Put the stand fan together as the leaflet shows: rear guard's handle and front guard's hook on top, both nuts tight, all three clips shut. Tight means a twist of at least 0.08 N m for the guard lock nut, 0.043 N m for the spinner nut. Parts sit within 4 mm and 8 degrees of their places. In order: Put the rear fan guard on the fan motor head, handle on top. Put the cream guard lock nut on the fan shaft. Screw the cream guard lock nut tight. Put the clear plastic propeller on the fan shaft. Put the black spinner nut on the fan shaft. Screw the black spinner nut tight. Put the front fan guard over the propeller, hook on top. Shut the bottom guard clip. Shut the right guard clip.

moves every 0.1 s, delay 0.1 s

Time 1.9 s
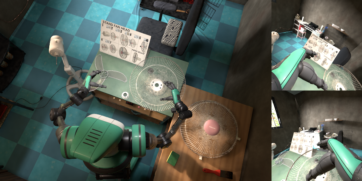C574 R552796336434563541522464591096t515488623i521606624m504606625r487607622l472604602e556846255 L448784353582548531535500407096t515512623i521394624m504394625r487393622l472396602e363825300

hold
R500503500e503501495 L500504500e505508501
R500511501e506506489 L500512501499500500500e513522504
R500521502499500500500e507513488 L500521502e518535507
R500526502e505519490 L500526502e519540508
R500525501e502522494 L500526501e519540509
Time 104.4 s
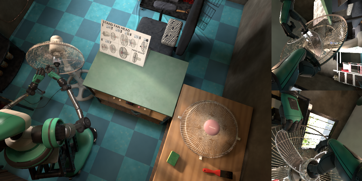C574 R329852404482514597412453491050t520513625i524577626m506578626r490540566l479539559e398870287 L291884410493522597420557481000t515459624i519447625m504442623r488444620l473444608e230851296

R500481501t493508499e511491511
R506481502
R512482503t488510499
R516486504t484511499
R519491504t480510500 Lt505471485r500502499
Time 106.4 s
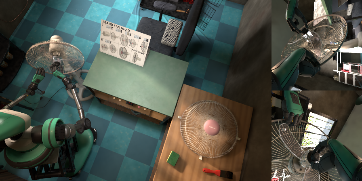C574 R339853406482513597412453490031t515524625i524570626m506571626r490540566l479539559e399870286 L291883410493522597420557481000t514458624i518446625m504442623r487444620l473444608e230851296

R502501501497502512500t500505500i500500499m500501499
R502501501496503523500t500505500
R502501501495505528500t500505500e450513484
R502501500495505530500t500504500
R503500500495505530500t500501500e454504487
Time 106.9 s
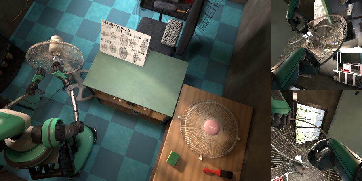C574 R338853406482514597432427498027t515531625i525572626m506574626r490540566l479539559e385874281 L291883410493522597420557482000t514458624i518446625m504442623r487444620l473444608e230851296

R502501500495504528500t501506498i498493499m500495499r500500499l500500499e465501490
R502501501497503518500t501512496i498490498m500492498r500500497l501500497
Rt502516494i498488497m500491497
Ri498489498r500500497l501501497
Rt503514495r500500497
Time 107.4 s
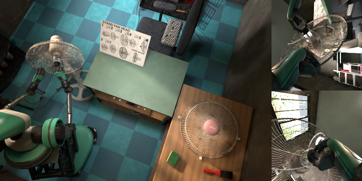C574 R338853406482513597460409505024t514534624i526572625m506572625r490540563l479539556e369875277 L292883409493522597420557482000t514458624i518446625m504442623r487444620l473444608e230851296

Rt502510497i498492499m500494499r500500498 L499501502500500500500t504478490i501517492r500501500
Rt501503499i499497499m500498499r500500501l500499500 Lt501492498i501505498m500501500r500501500
Rt500499500i500501500m500501500l500499501 Lt500501500i499500500m500499500r500499500l500499500
Rt500499500i500501500m500501500 Lt500501500i499499500m500498500r500498500l500498500
Rt500498500i500501500m500501500r500500501l500500501 Lt500501499i499498500m500497500r500497500l500497500
Rt500497500i499501500m500502500 Lt500502500i500498500m500497501r500497500l500497500
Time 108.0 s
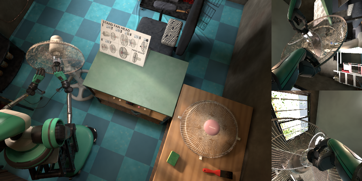C574 R339853406482513598460409505027t514532624i526575626m507574625r490540563l479539556e369875277 L292884410494522597420557482002t514460624i518445625m504441623r487443620l473443608e230851296

Rt500492501i499504500m500505500r500500501 Lt500507500i500493500m500494501r500494501l500494500
R500499500t500484501i499510500m500510500r500500502l500500502 Lt501514500i501486500m500488501r500489501l500491501
Rt500480501i499516499m500514500e504500500 Lt501518500i501481499m500485501r500488501l500488501
Rt501481500i498514499m500514500r500500502 Lt501519500i502481500m500484501r500486501l500484501
Ri498505500m500507500l500500501 Lt500517500i502485500m500483500r500482501l500484500
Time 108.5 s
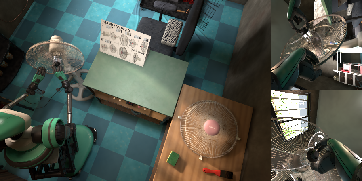C574 R339853407483514598460409506054t514517625i525586626m507585626r490540565l479539558e369875277 L291884410493522597420557482029t515473624i519430625m504428625r487431621l473432609e230851297

Ri499498500m500501500 Lm500489500
Rm500497500 Lt500506500m500495500r500494500l499494500
Rt500499500 Lm500501500l499496500
Ri500499500 Lm500503500
Lm500503500
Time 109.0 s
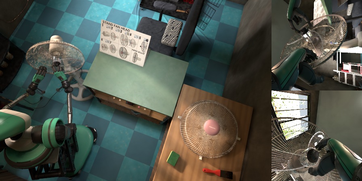C574 R339853407483514598459409505070t515505625i524590625m507589626r490540566l478539559e370875277 L291884410493522597420557482061t515491624i521416625m504414625r487414622l472413609e230851297

R500499498
R502498488e508502489
R504496477e514504480
R505494472500499500500e512503475
R506490474500497501500e516501479
R507472481501487503500
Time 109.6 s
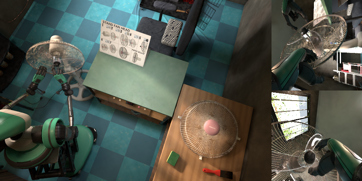C574 R340852399482514597459409505070t515505625i524589625m507589626r490540566l478539559e374876270 L291884410493522597420557482060t515491624i521416625m504415625r487415622l472413609e230851297

R508455487500476505500 L500500499
R508446492496471505500 L501499497
R507448494491470503500 L501499495
R506452496486471500500e576450543 L500498493
R505456497481474497500e565441541 L500497492
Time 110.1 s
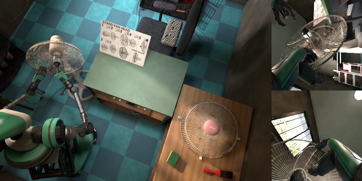C574 R343831392446518582465406497070t515505625i524589625m507589626r490540566l478539559e409867280 L291884409493522597420557481060t515491624i521416625m504415625r487415622l472413609e229851296

R504462499476479495500e555433536 L500497490
R503468500473483493500 L501498488
R503474501471489492500 L501497486
R503479501469495492500 L501496484
R503484503469500493500 L500496481
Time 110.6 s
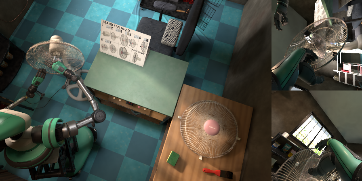C574 R345813390426552543454415524070t515505625i524589625m507589626r490540566l478539559e436831298 L292882403493522597420557482060t515491624i521416625m504415625r487415622l472413609e226852292

R502488504469504493500 L501494480
R501493504469508494500 L501492480
R502495504470513495500 L501489481
R501499505472516496500 L501487482
R501501505473518497500 L501485484
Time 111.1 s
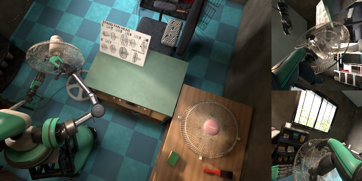C574 R348809391436576514452447570070t515505625i524589625m507589626r490540566l478539559e438811305 L293879393494522597420557482060t515491624i521416625m504415625r487415622l472413609e221852284

R501504505475521499500 L501479487
R501506505477523500500 L501474490
R501509504479524501500 L501470491
R501510505480526502500 L500470491
R501512505482527502500 L501470492
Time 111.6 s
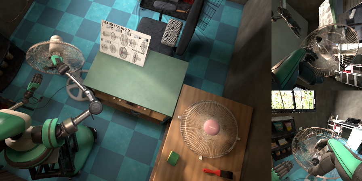C574 R349812394440580503486486598070t515505625i524589625m507589626r490540566l478539559e436805310 L293867386494522597420557482060t515491624i521416625m504415625r487415622l472413609e216850279

R501513504484528503500 L501469493e490488501
R501515504486529504500 L501469492
R501516505487529505500 L501469492
R501517505488530506500 L501469492
R501518505490530506500 L500469492
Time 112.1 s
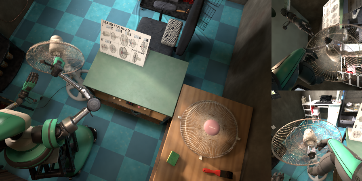C574 R350819397438578513537515592070t515505625i524589625m507589626r490540566l478539559e432804314 L294851382494522597420557482060t515491624i521416625m504415625r487415622l472413609e211844279

R501519504492531507500e488501512 L500469492
R500520504493531507500e488502512 L501469492
R500521505494531507500e485504514 L502469492500500501500
R500521505495529507500 L501471492
R500512503498519504500 L500482495
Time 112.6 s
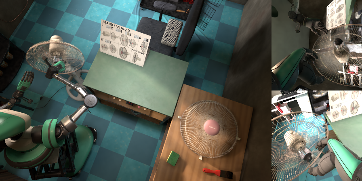C574 R351829400443573537577533555070t515505625i524589625m507589626r490540566l478539559e425806321 L294834378493522597420557482060t515491624i521416625m504415625r487415622l472413609e206837280

L500493498
R500500500500501500500
hold
hold
hold
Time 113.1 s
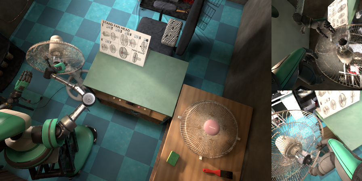C574 R351832401447572545584536541070t515505625i524589625m507589626r490540566l478539559e423807323 L294829377493522597419556482060t515491624i521416625m504415625r487415622l472413609e205834281

B501499498
B503496494
B506492487
B509488479
B513484471
B516479465
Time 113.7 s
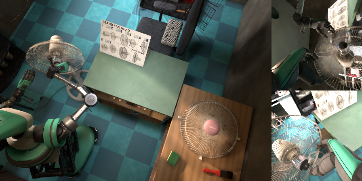C574 R359832403449572547585536537070t515505625i524589625m507589626r490540566l478539559e428807322 L302829380497522598419557485060t515491624i521416625m504415625r487415622l472413609e210834288

B519475458
B521472451
B524468445
B526464440
B528461435
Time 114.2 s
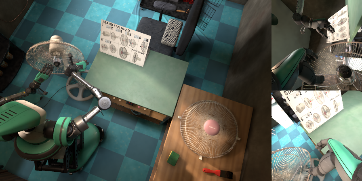C574 R399832406457572555590536523070t515505625i524589625m507589626r490540566l478539559e454807315 L338829393513522597418557498060t515491624i521416625m504415625r487415622l472413609e232834317

B529458430
B531455425
B533453422
B534452419
B535450417
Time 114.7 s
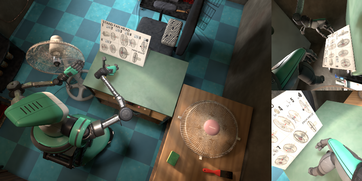C574 R462832397473572564593536499070t515505625i524589625m507589626r490540566l478539559e491807295 L400829401538522590420557520060t515491624i521416625m504415625r487415622l472413609e278834355

B535449416
B536449415
B536448414
B536448414
B535449415
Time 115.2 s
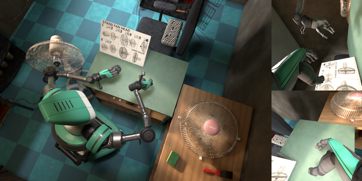C574 R531832366494572569588536470070t515505625i524589625m507589626r490540566l478539559e527807260 L473829389564522574430557544060t515491624i521416625m504415625r487415622l472413609e343834383

B534450417
B533452420
B533454422
B532456425
B530458430
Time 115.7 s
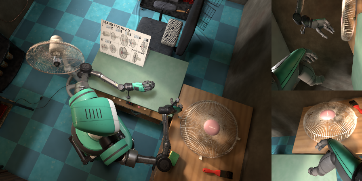C574 R585832317515572568575536445070t515505625i524589625m507589626r490540566l478539559e549807217 L537829356583522551446556563060t515491624i521416625m504415625r487415622l472413609e411834389

B528461435
B526464440
L498499500 B523467445
B521471451
B519476458
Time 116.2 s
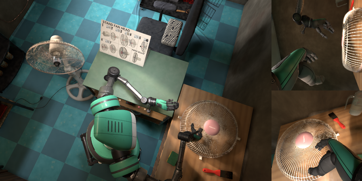C574 R616833268530572562560537429070t515505625i524589625m507589626r490540566l478539559e557807180 L578830317593522530463556574060t515491624i521416625m504415625r487415622l472413609e463834380

B516480465
B513483472
B509487479
B506492486
B503497493
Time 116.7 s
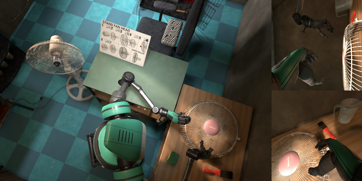C574 R627833241538572558551537422070t515505625i524589625m507589626r490540566l478539559e558807160 L595830294596522519472556578060t515491624i521416625m504415625r487415622l472413609e489834370

hold
hold
hold
hold
hold
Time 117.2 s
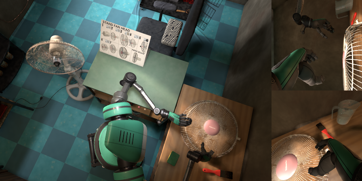C574 R627832238539572558550536421070t515505625i524589625m507589626r490540566l478539559e557807158 L596829292596522518473556578060t515491624i521416625m504415625r487415622l472413609e491834369

hold
hold
Rt508504501i501507499m500503500
Rt532521499i503521496m500516500r500499512l501499503
Rt551548485i507543482m499543493r497516542l499503523
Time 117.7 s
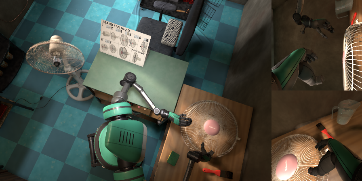C574 R627832238539572558550536421070t517505625i524591625m507590626r490540566l478539559e558807158 L596829292596522518473556578060t515491624i521416625m504415625r487415622l472413609e491834369

Rt543570466i509545473m499554481r491563552l487533544
Rt520559466i506528479m499545474r488603516l474576526
Rt502535477i503511489m499524480r491585486l473578496
Rt500512490i501506492m500510489r496541476
Rt498506496r498514486l496516486
